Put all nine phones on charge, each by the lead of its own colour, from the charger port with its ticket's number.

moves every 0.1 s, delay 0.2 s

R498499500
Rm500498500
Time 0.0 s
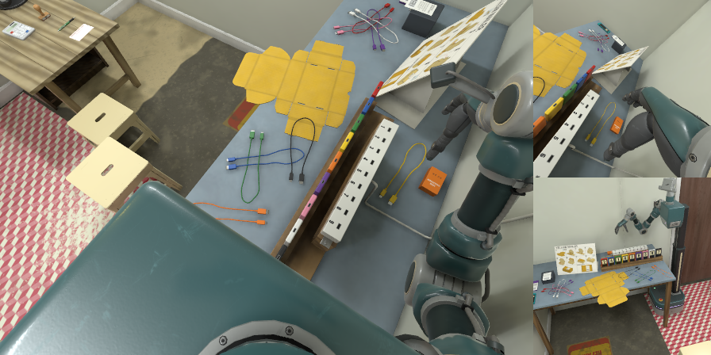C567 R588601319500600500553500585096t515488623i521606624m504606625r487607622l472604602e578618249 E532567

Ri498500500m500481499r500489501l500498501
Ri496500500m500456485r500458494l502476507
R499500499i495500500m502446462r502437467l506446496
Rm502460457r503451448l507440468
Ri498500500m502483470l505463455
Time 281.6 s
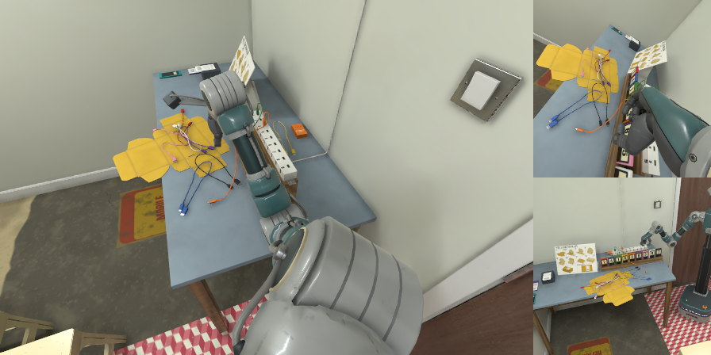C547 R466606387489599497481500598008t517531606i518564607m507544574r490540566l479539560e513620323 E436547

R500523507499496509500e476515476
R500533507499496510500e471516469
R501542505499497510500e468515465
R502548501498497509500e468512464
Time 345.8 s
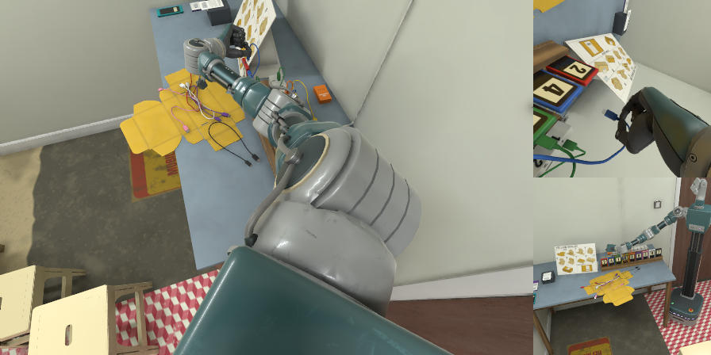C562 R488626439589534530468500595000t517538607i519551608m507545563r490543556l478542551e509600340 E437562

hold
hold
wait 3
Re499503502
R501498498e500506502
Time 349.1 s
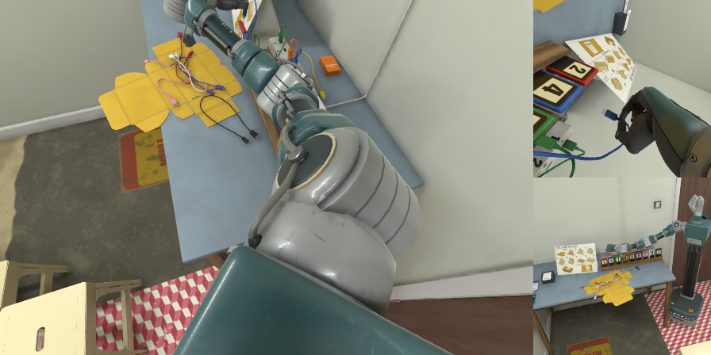C562 R488592439589534530468500595000t517538607i519551608m507545563r490543556l478542551e512591346 E437562

R500523499507504483500t502510495i502491494
R501527500506504486500t502509495
R501527499504502491500
R501522498
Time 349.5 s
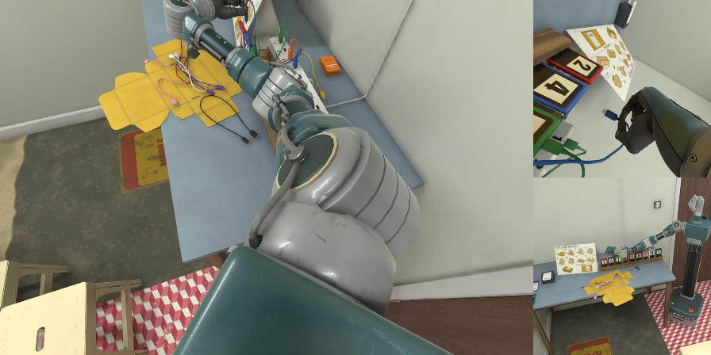C562 R488596439594518528472498596000t517538607i519551608m507545563r490543556l478542551e509592345 E437562

R501513498500500500500
hold
hold
hold
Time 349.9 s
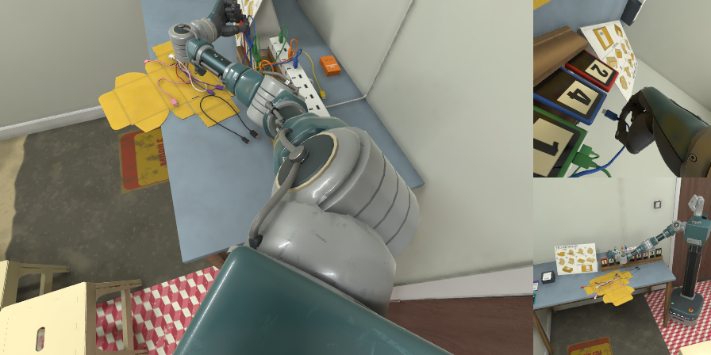C562 R489605439596509526474497596000t517538607i519551608m507545563r490543556l478542551e506595344 E437562

hold
R500499497500499501500
R500501497
R501502498
R501504499
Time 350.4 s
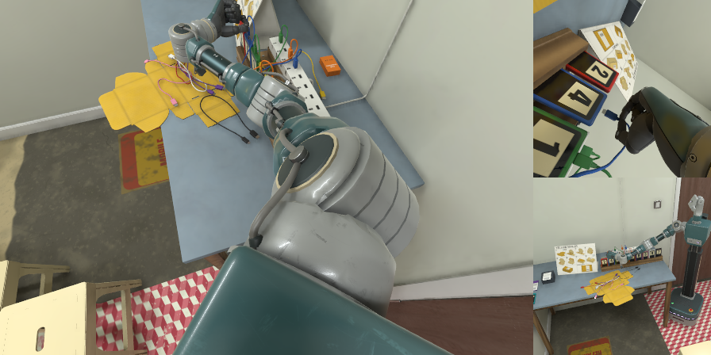C562 R488606439596510527473497596000t517538607i519551608m507545563r490543556l478542551e507595343 E437562

R501506498
R501505498
Rt502511494i502490493
Rt503512493i503488492
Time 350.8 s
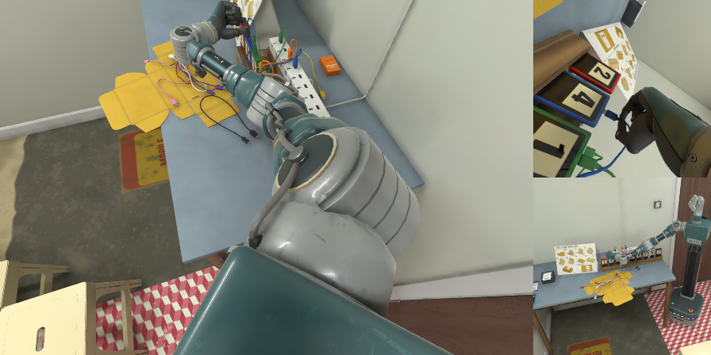C562 R489607440596510527473497596000t516538607i519551608m507545563r490543556l478542551e506595344 E437562

Rt503514492i503487491
Rt503517490i503485489
R500504498t504518488i504483487
R500505498
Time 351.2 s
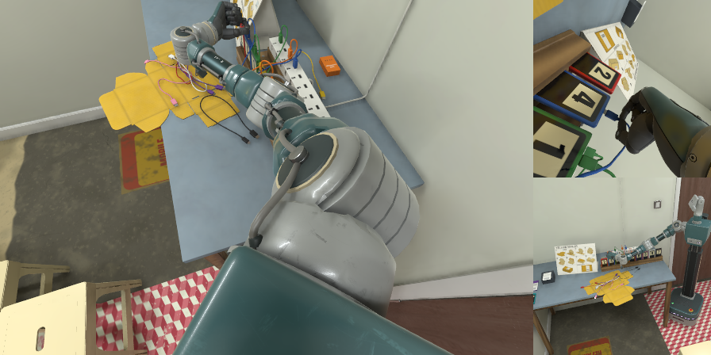C562 R489607440596510527473497596000t516538607i519551608m507545563r490543556l478542551e506595344 E437562

R500505498
R500505498
hold
hold
R500505497498500499500
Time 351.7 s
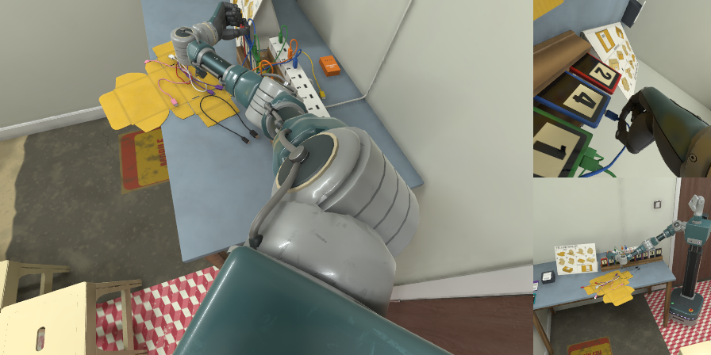C562 R488608440596510527473497596000t516538607i519551608m507545563r490543556l478542551e505595344 E437562

R499505497497500499500
R499506497
R500508498
R501509498499500500500
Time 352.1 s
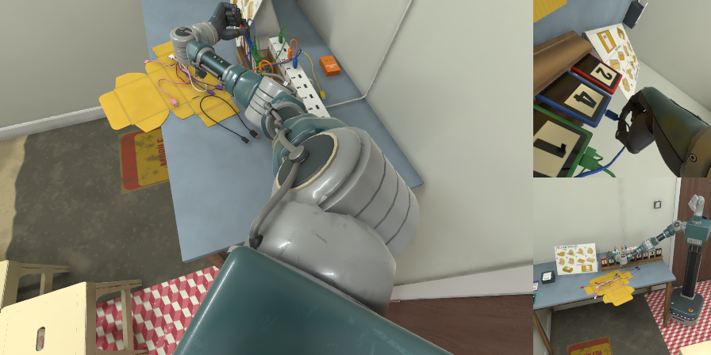C562 R488608440596510527473499596000t516538607i519551608m507545563r490543556l478542551e505595344 E437562

R501507498
hold
hold
R500504498
R500502498i504484488r499500500
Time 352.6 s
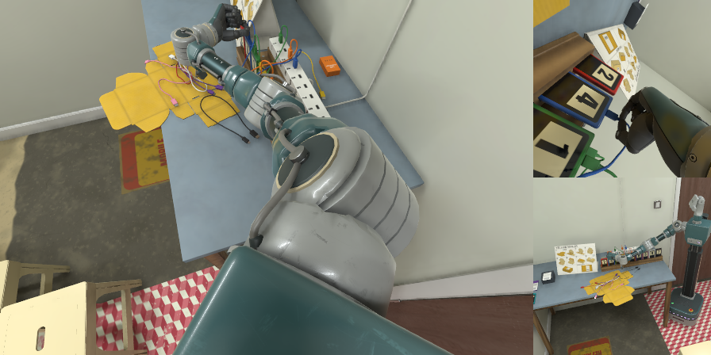C562 R488609440596510527473499596000t516538607i519551608m507545563r490543556l478542551e505595344 E437562

R501501499t503512492i503490492m500500502r500499502l500499501
R501499498t502502497i500502497m500499507r500498505l501499503
R501499498t501494499i499511499r500496507l501497506
Rt501492500i498512500m500499508r500498507l501498507
Rt501491503
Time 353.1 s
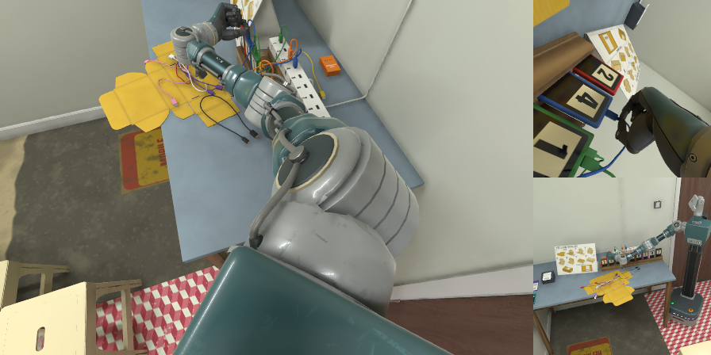C562 R488608440596511527473500596000t517538605i519553607m507544567r490542559l479541553e505595343 E437562

Rt500496501r500501503l500500502
Rt500499500m500500502r500500502l500500501
Rt500501499i500499500
hold
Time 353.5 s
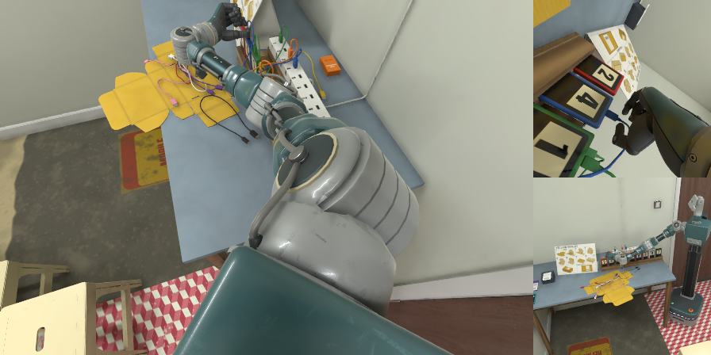C562 R488608439596510527473500596009t518530607i518564607m507543573r490540565l479539559e506595343 E437562

R499497498
R493489496500499500500
R486479494500497500500
R485468492500490501500
R490458492500483502500
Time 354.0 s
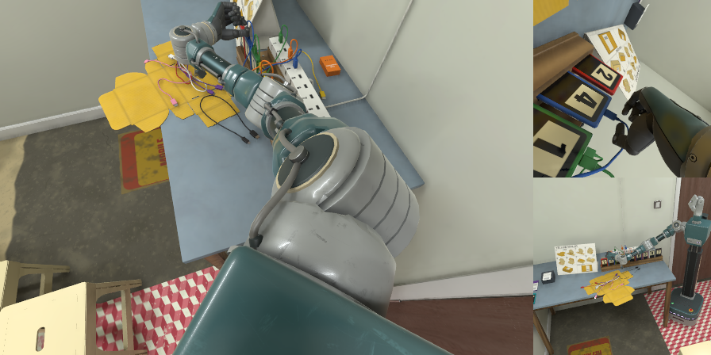C562 R487607439596510527473500596007t518530606i518563607m507543574r490540566l479539559e505595343 E437562

R499449492499478503500
R507446493498476504500
R517455492496478505500
R526467490495481506500
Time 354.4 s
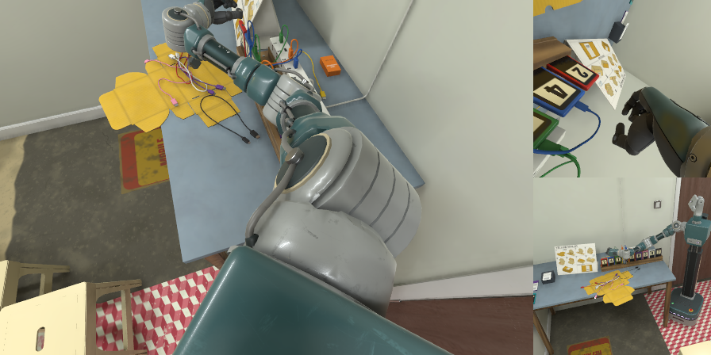C562 R483591437587513547453500588007t518530606i518563607m507543574r490540566l479539559e518594345 E437562

R530474489495483506500e557485493
R533480488495486506500e546499485
R536486487494488506500e536511479
R540490487493489506500e527521475
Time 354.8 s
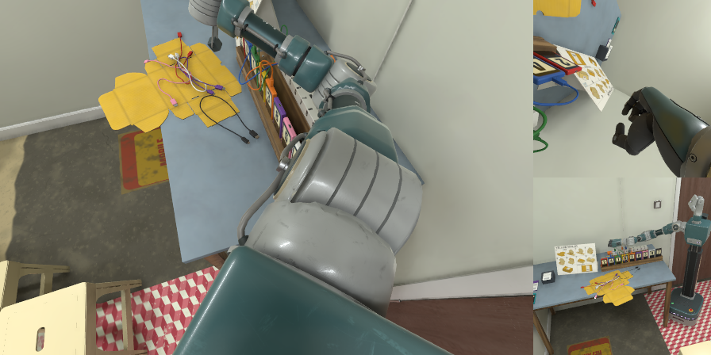C562 R492575434566524571427500568007t518530606i518563607m507543574r490540566l479539559e546588344 E437562

R550492486492489506500e524525471
R560496484491489506500e524525468
R563502483489489507500
R561509484487488508500
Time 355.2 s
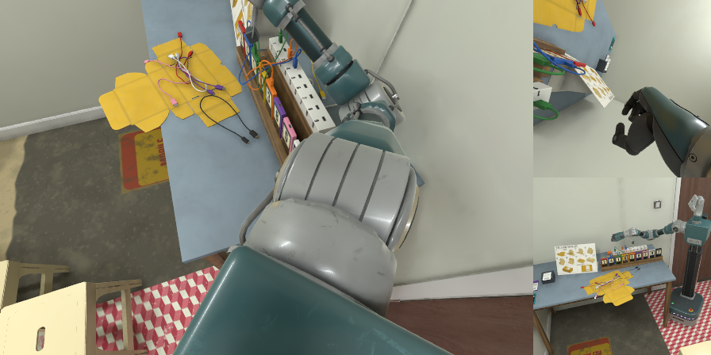C562 R509573430551537578416501554007t518530606i518563607m507543574r490540566l479539559e558597332 E437562

R554521487484488508500
R545533489482489508500
R533544492482490508500
R523551494482491507500
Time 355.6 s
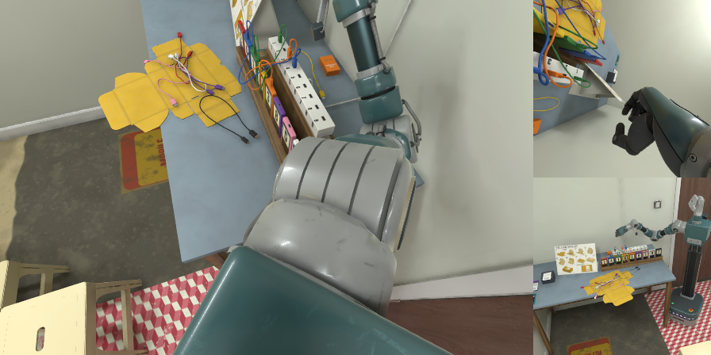C562 R532580424532558575408501538007t518530606i518563607m507543574r490540566l479539559e565601322 E437562

R514556497482493506500
R507559499483494505500
R502560501484494504500
R501559501484495504500
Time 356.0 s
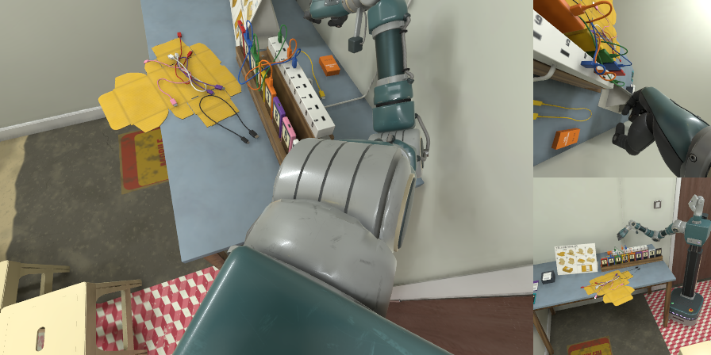C562 R540602422517578561404500527007t518530606i518563607m507543574r490540566l479539559e566603319 E437562

R500556501483496504500
R500553501483496503500
R500546501485496503500
R500539501487497502500
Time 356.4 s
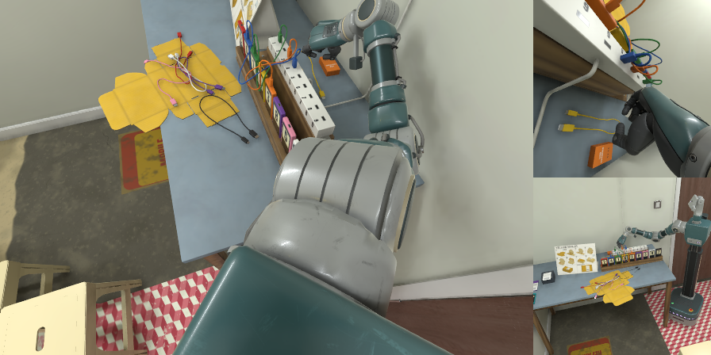C562 R541625422509589544402500520007t518530606i518563607m507543574r490540566l479539559e564603321 E437562

R500532500492498501500
R500525499496499501500
R500514498499500500500
R500504499
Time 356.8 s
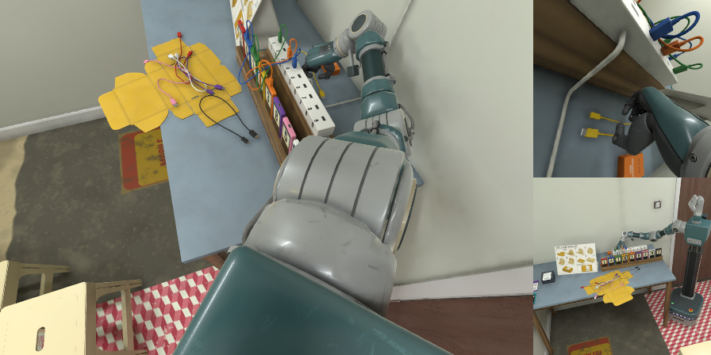C562 R541644422504596526401500515007t518530606i518563607m507543574r490540566l479539559e559600328 E437562

hold
hold
hold
hold
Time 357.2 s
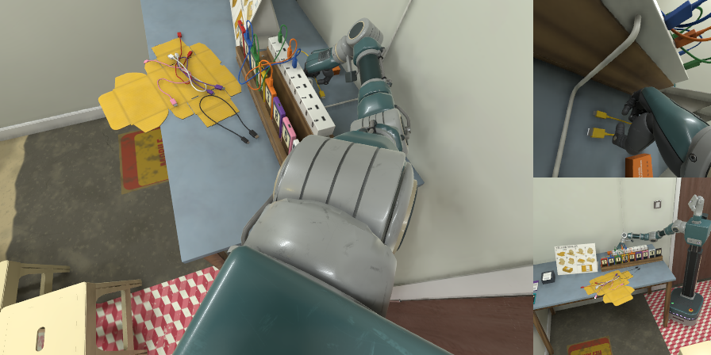C562 R541646423505596526401501515007t518530606i518563607m507543574r490540566l479539559e559600328 E437562

R499499499
hold
R499499499
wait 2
R496508505500500501500
R493518510
R493522509
R496518504
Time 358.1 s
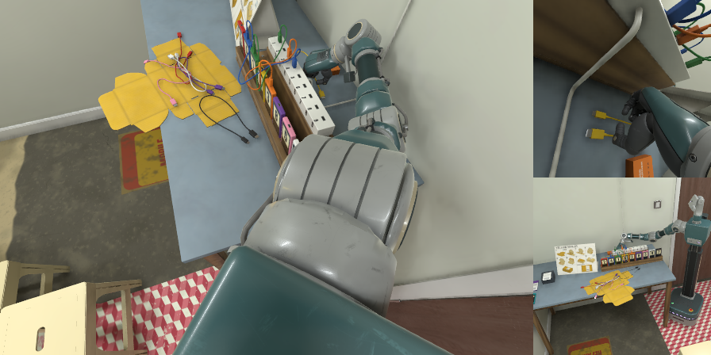C562 R539650425503597526401499515007t518530606i518563607m507543574r490540566l479539559e556599331 E437562

R499510499
R500503497
R501500494
R501499491
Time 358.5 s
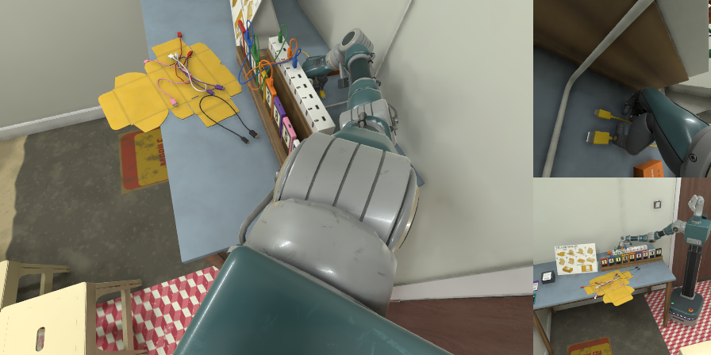C562 R538655426504597526401500515007t518530606i518563607m507543574r490540566l479539559e553599333 E437562

R501499489
R501499489
R501501492
R500502496
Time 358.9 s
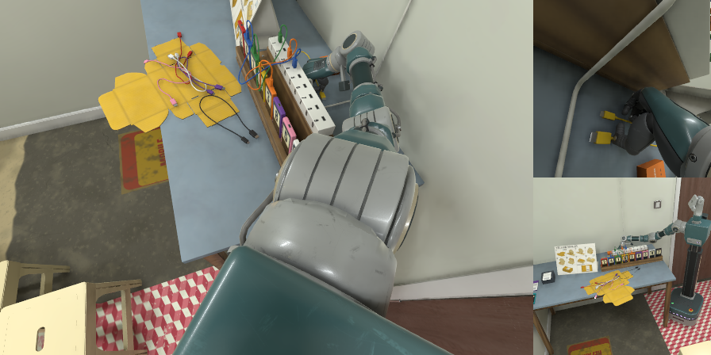C562 R539655423504597526401500515007t518530606i518563607m507543574r490540566l479539559e556602329 E437562

hold
hold
Rt500502500i500498501
Rt500505500i501496501
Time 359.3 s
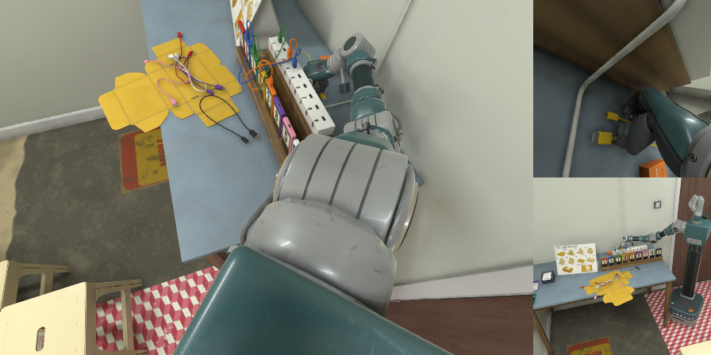C562 R539656423504596526401500515007t518531606i518563607m507543574r490540566l479539559e556602328 E437562

hold
Ri500496500
Rt500502500i500496500
Rt500502500i500496501
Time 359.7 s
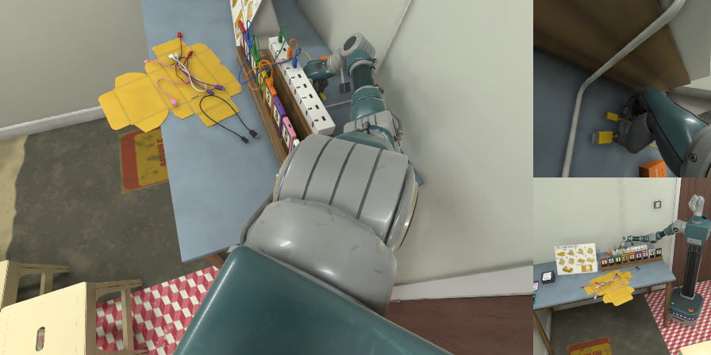C562 R539656423504596526401499515001t518535606i519559607m507543574r490540566l479539559e556602329 E437562

Rt500502500i500496501
Rt500502500i500496501
Rt500503500i501495500
Rt500503500
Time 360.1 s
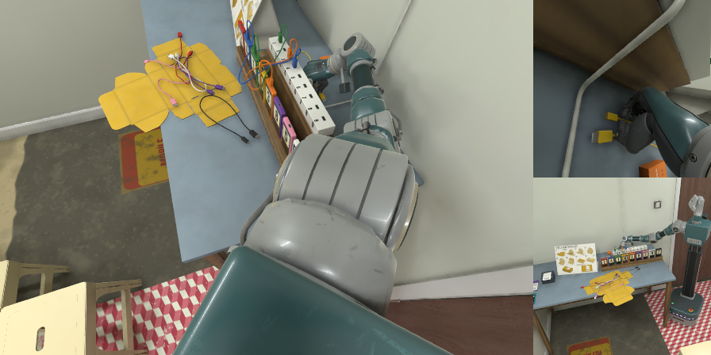C562 R539655423503596526401499515000t518537606i519554608m507543574r490540566l479539559e556602329 E437562

Rt500504500i501496500
Rt500505500i500496499
R501503498t500502499i500498499
Rt500504497i500496497m499500499r500500499
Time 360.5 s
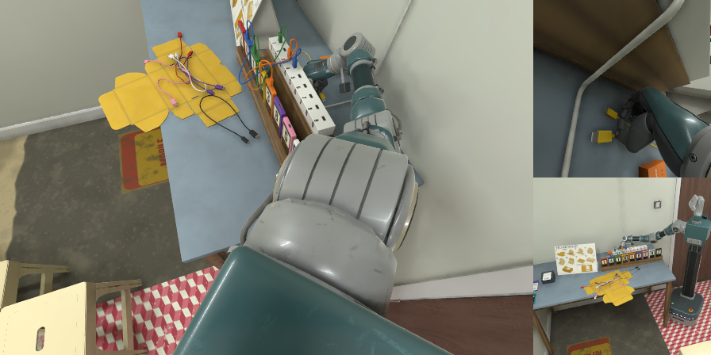C562 R539655423503596526401499515000t518539607i519552608m507543574r490540566l479539559e556602329 E437562

Rt501507496i502493496m500500497r500500497l500500498
Rt501510495i502490495l501500497
Rm500500497r500500497
R501500497t501511493i501489493m500500497r500500497l501501497
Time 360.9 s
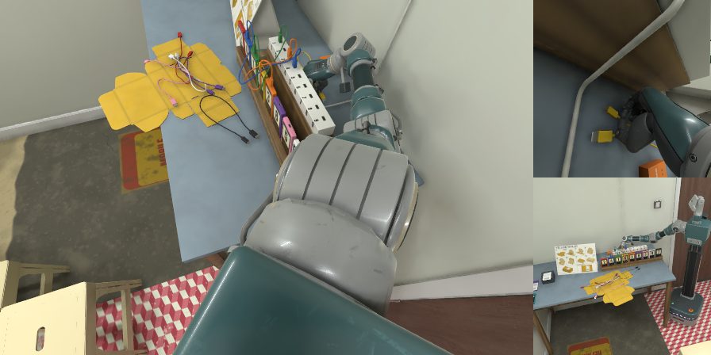C562 R539655423503596526401499515000t518540607i520552608m507543572r490540564l479539558e556602329 E437562

R501490499t502516489i503485489m500500497r500500497
R502476500500500499500t502517489i503484489m500500497r500500497l500500498
R502459501t502517488m500500497r500500497l500500498
R503448501501501500500t501513492i502488492m500500497l500500498
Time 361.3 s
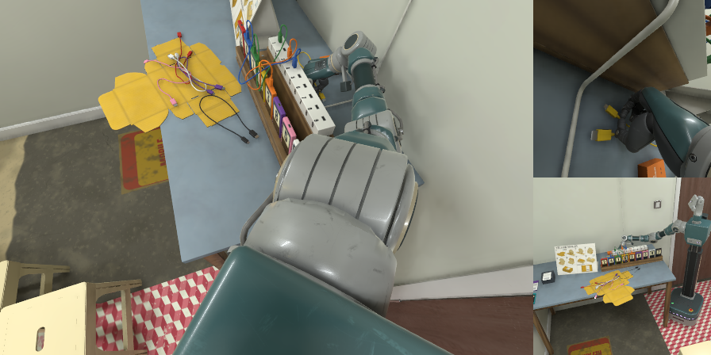C562 R539653422504597526401500515000t518540607i519552608m507543569r490540561l479540555e556602328 E437562

R504439503503504500500t501509495i502492495m500500497r500501497l500501498
R505436505504507499500m500500497l500501498
R506434507506511498500t501509495m500501498
R506436508508515497500r499501499l500501499
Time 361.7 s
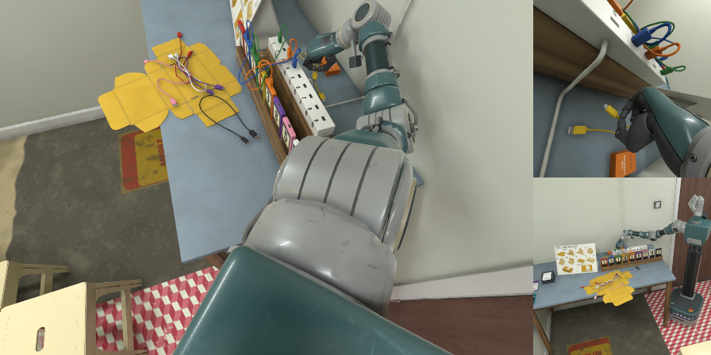C562 R541631424506596528402500519000t518539607i519552608m507543565r490540557l479540552e561598328 E437562

R504442508511519496500m500502499r499502499
R501449507512520495500m500501499
R499459505512520494500t501510494i502491494
R498468504511519494500t501509495i502492495r500501500
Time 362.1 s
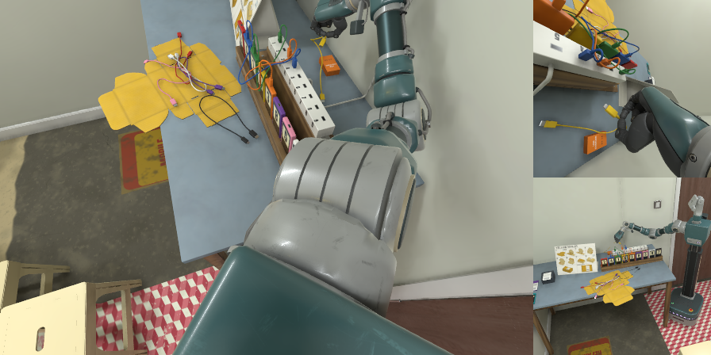C562 R544606428517591538409500541000t518539607i519552608m507545563r490542556l478541551e565594329 E437562

R498476502509516494500t501510494i502491494
R498482501506512495500t501509495i502492495
R499490500503506497500
hold
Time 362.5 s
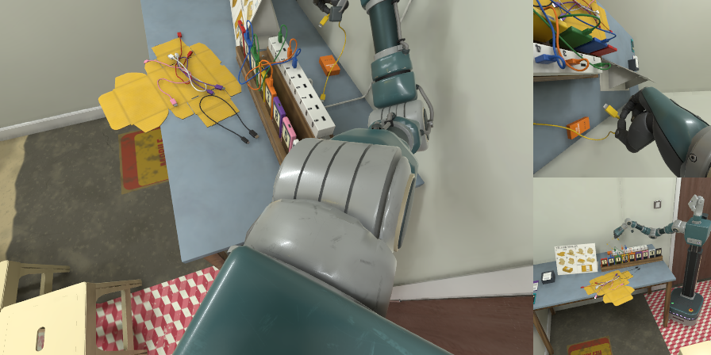C562 R544592430536582544423500564000t518539607i519552608m507545562r490543556l478542551e566593328 E437562

hold
hold
hold
hold
